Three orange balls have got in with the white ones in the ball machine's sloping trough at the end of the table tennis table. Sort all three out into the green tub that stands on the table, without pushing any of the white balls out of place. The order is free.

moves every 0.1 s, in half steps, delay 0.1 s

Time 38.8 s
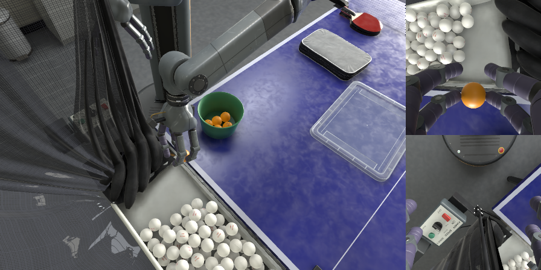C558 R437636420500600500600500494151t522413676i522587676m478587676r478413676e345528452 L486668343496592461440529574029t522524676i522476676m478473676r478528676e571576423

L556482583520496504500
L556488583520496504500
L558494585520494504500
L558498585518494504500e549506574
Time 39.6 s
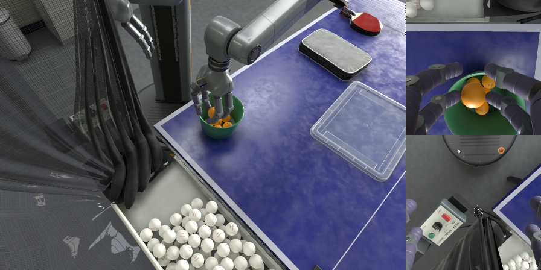C558 R437636420500600500600500494151t522413676i522587676m478587676r478413676e345528452 L510665380491598485434505575029t522524676i522476676m478473676r478528676e595579455

L542502562510500501500
L530500547
L516500525504498500500
hold
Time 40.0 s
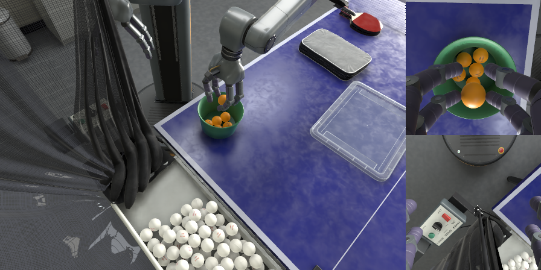C558 R438636420500600500600500494151t522413676i522587676m478587676r478413676e345528452 L518665393490599490433501574029t522524676i522476676m478473676r478528676e600583471

L500500500
hold
L502504500
L506522501
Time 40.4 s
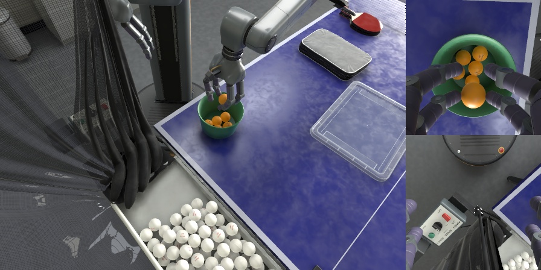C558 R437636420500600500600500494151t522413676i522587676m478587676r478413676e345528452 L518665393490599491433500574029t522524676i522476676m478473676r478528676e600583472

L508544503
L506562503
L504568502
L502560502
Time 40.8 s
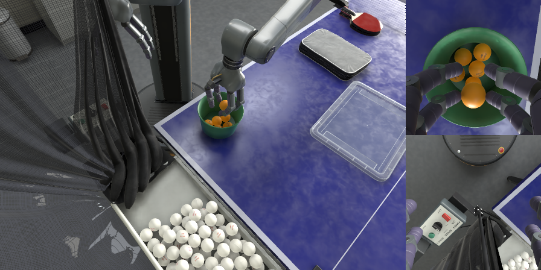C558 R437636420500600500600500494151t522413676i522587676m478587676r478413676e345528452 L520676393490599491433500574029t522524676i522476676m478473676r478528676e600584471

L500546502
L500530502t500502500i500498500m500499500r500501500
L500514500t500506500i500494500m500497500r500503500
L500504500t500508500i500492500m500495500r500504500
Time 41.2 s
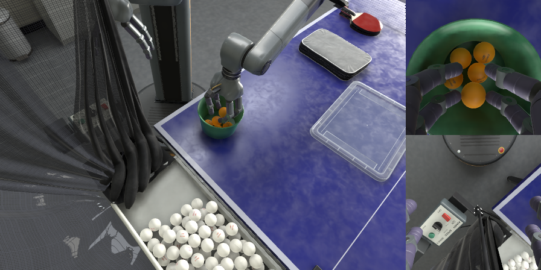C558 R437636420500600500600500494151t522413676i522587676m478587676r478413676e345528452 L520685393490599491433500574031t522525676i522475676m478473676r478528676e600585469

hold
hold
L500500500
hold
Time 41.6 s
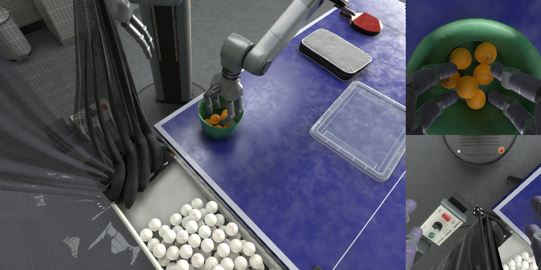C558 R437636420500600500600500494151t522413676i522587676m478587676r478413676e345528452 L520685393490599491433500574045t522532676i522468676m478469676r478532676e600585469

hold
hold
hold
L500470500
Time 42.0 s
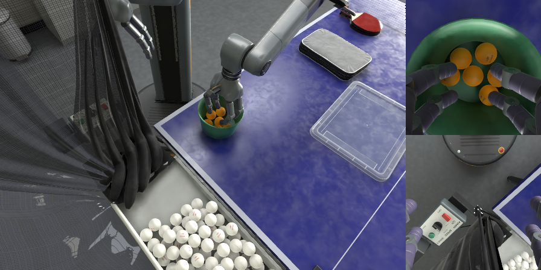C558 R437636420500600500600500494151t522413676i522587676m478587676r478413676e345528452 L520686393490599491433500574045t522532676i522468676m478468676r478532676e600585469

L500438500t500504500i500496500m500496500r500504500
L500418500t500512500i500488500m500487500r500512500
L500410502t500520500i500480500m500480500r500520500
L498406500t500524500i500475500m500475500r500525500
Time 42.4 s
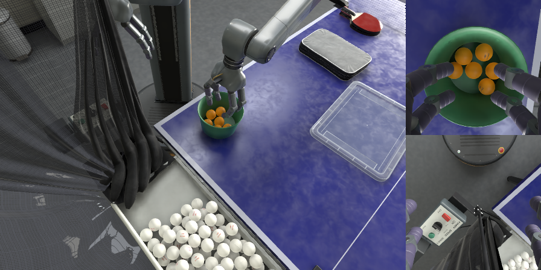C558 R437636420500600500600500494151t522413676i522587676m478587676r478413676e345528452 L520672393490599490433500574060t522540676i522461676m478461676r478539676e600584472

L500408498t500526500i500473500m500473500r500527500
L500422500t500525500i500473500m500473500r500527500
L500440500t500526499i500473499m500474499r500527499
L500466500t500518500i500481499m500481499r500520499
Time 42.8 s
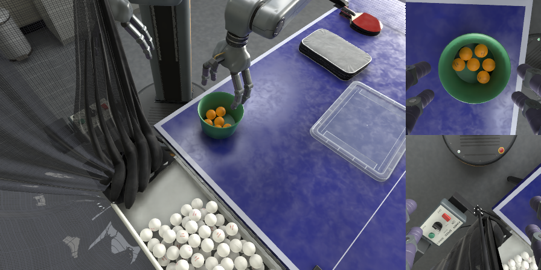C558 R437636420500600500600500494151t522413676i522587676m478587676r478413676e345528452 L520653393490599490433500574127t522573677i522427677m478428677r478572677e601583476

Lm500489499
Lt500503500r500503500
hold
hold
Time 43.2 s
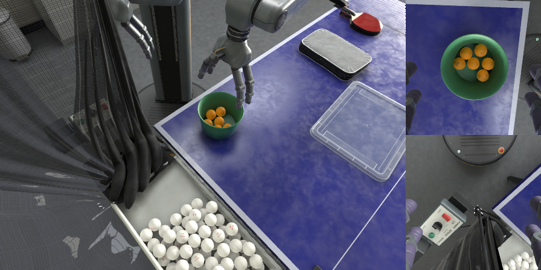C558 R437636420500600500600500494151t522413676i522587676m478587676r478413676e345528452 L520650393490599491433500574152t522587676i522413676m478412676r478588676e601583476

hold
hold
hold
hold
